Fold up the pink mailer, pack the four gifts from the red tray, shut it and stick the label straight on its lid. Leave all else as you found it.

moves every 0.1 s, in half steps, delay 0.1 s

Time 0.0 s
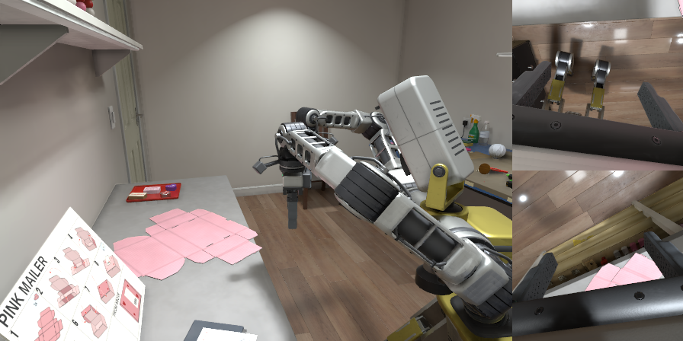C517 R540596525500600500494500400110e605555554 L521596454500600500507500600110e546553387

hold
B500500498
B500500491
B501500482
B501500473
R501500502 B501500464
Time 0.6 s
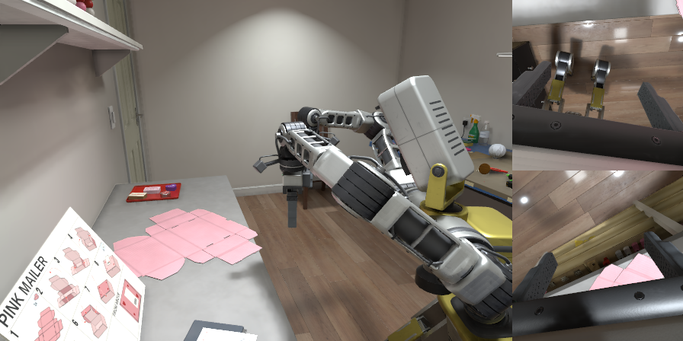C517 R543596527500600500491500400110e608555555 L521596456500600500509500600110e545553389

L501500502 B501500456
B502500449
B502500442
B502500435
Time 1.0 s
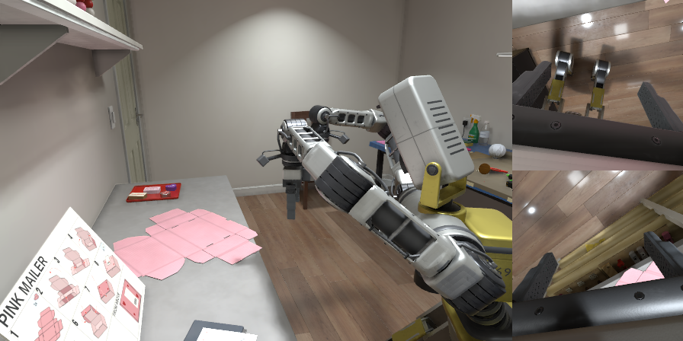C517 R554596536500600500478500402110e622555555 L524596469500600500522500598110e538553400

L501500502 B502500430
R501500502 B502500426
B503500423
B503500420
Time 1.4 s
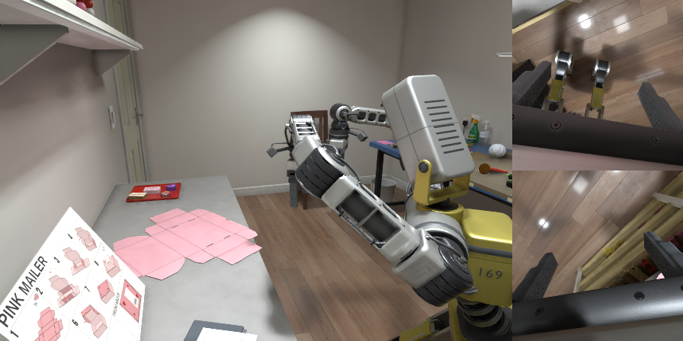C517 R575596548500600500459500409110e646555553 L531596489500600500542500591110e531553418

B503499418
R502500499 B502499418
B502500419
B502500420
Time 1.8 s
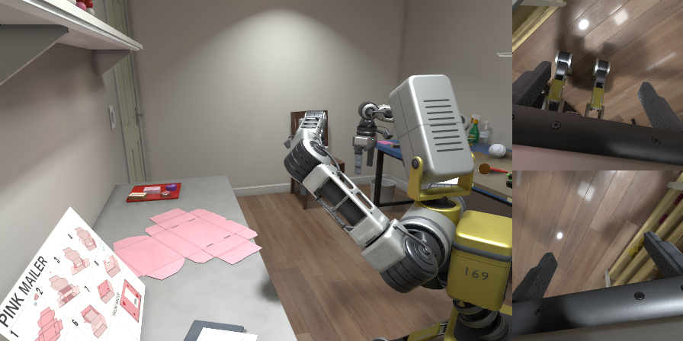C517 R598596556500600500440500420110e672555544 L543596507500600500560500580110e528553441

B503500422
B503500426
B502500430
B502500436
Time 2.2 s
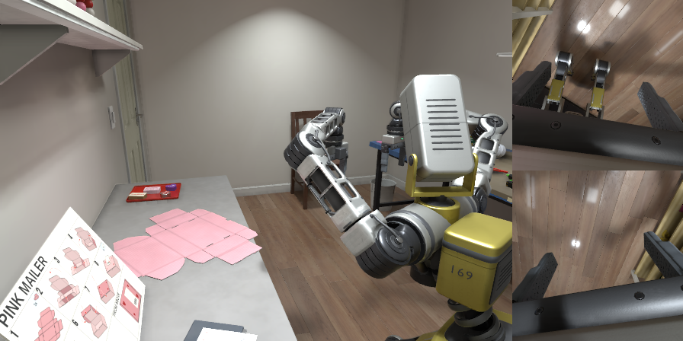C517 R629596558500600500421500438110e694555529 L563596525500600500579500561110e530553462

B502500442
R498500501 B502500449
B501500456
B501500464
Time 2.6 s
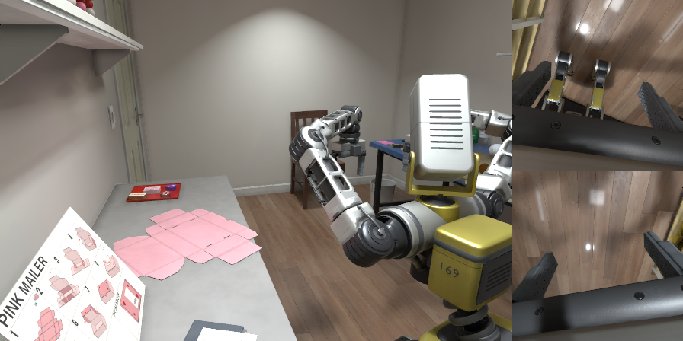C517 R649596554500600500411500454110e708555514 L578596534500600500589500546110e535553478

R497500500 B501500473
L497500500 B501500482
B500500491
R498500501 B502500498
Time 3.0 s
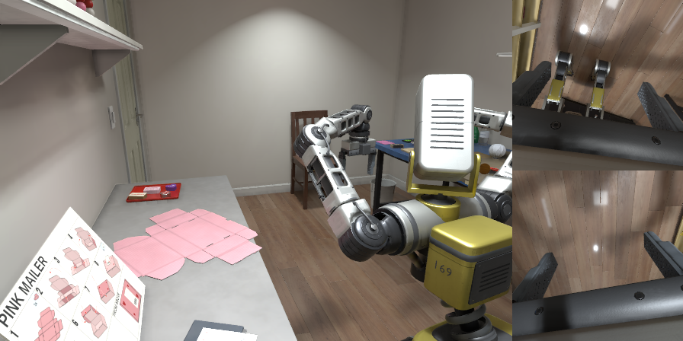C517 R659596552500600500408500461110e714555507 L586596538500600500592500538110e538553486

B507500500
B515500500
B523500500
B530500500
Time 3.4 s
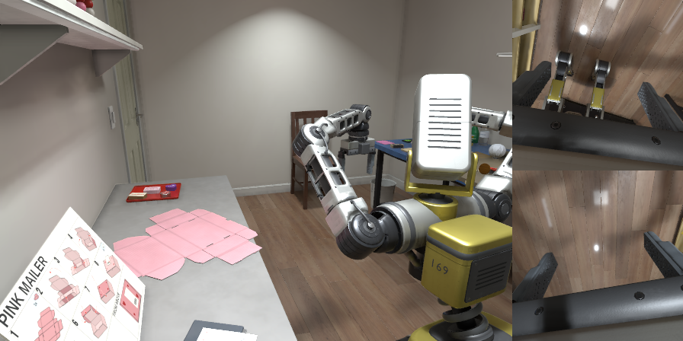C517 R658596554500600500408500462110e712555509 L586596540500600500593500538110e537553489

B537500499
R500500500 B543500499
B549500500
L498500501 B554500500
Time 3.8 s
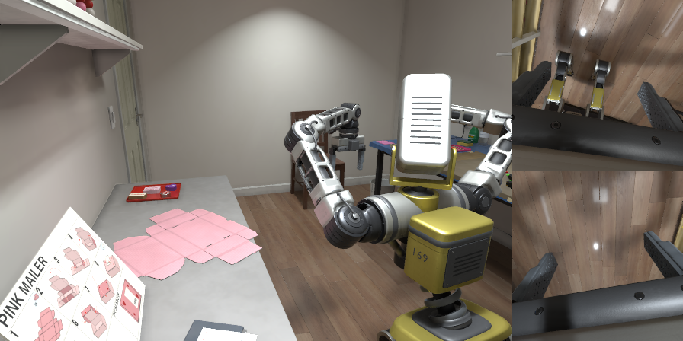C517 R652596568500600500407500462110e707555523 L580596555500600500593500538110e531553503

B559500499
B563499499
B567499499
B569500499
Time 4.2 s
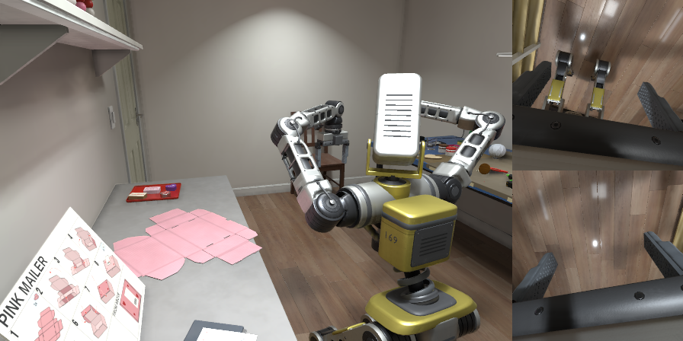C517 R643596592500600500407500462110e697555546 L571596578500600500593500537110e522553527

B571501499
B572500500
B572500500
B571500499
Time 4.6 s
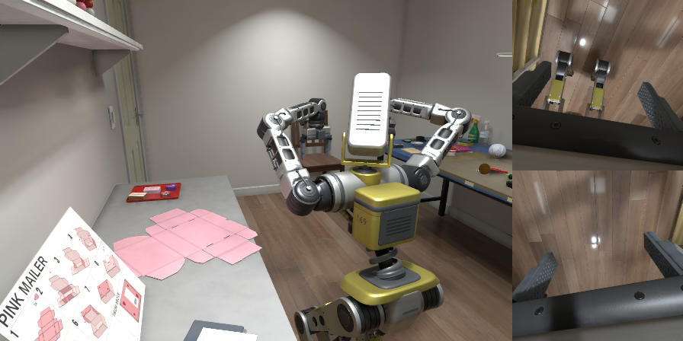C517 R631596620500600500407500462110e686555575 L559596607500600500593500537110e510553555

B570500499
B568500499
B565500499
B561500499
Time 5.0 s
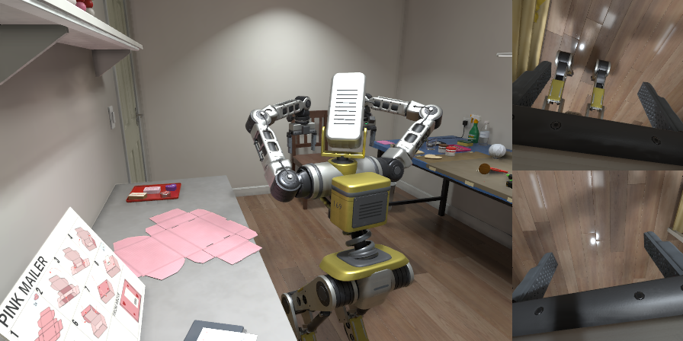C517 R620596648500600500407500463110e675555603 L548596635500600500593500537110e499553584

B557500500
B552500500
B546500500
B540500499
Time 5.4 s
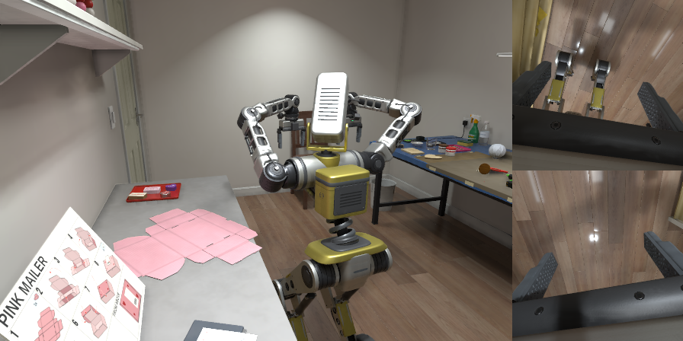C517 R611596672500600500407500463110e666555626 L539596659500600500593500537110e490553607

B534500499
B527500500
B519500500
B512500500
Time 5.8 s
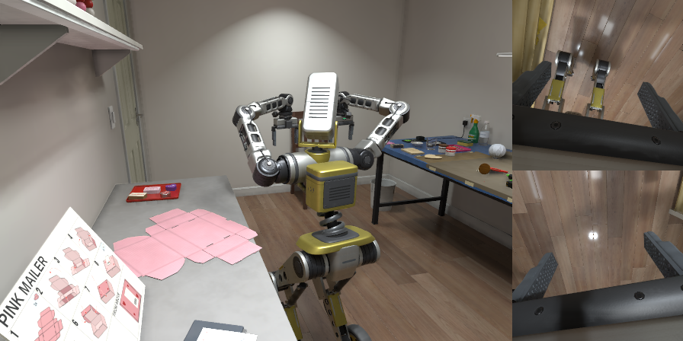C517 R606596685500600500407500463110e660555640 L534596672500600500593500537110e484553622

hold
B501500503
B499500509
B500500517
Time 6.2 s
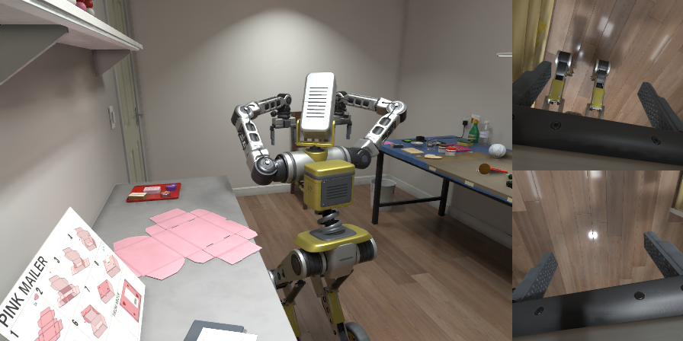C517 R605596689500600500407500463110e659555643 L532596676500600500593500537110e483553624

B500500524
R498500501 B501500530
B501500536
B501500542
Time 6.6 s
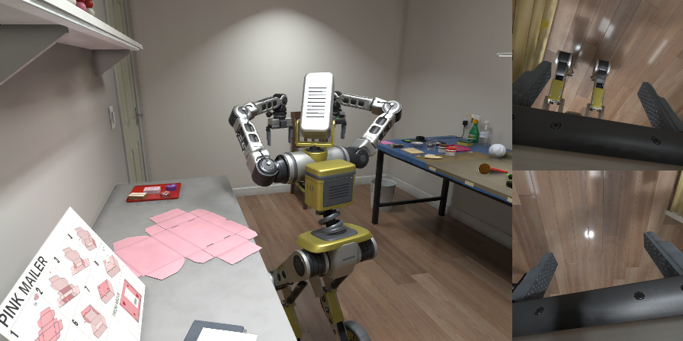C517 R598596691500600500409500458110e654555650 L527596674500600500591500542110e480553619

L499500498 B500500548
L499500498 B500500553
B500500559
B500500564
